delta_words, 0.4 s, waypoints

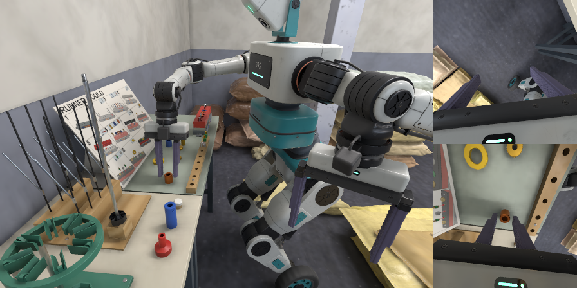R -153 413 622, -2 98 -20, 100 0 -8, 39. L 216 334 301, 0 100 0, -83 0 55, 128. Base. Camera 450, 0 44 90, 100 -1 0

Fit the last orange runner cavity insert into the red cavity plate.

R right 0 close 39 B500500500
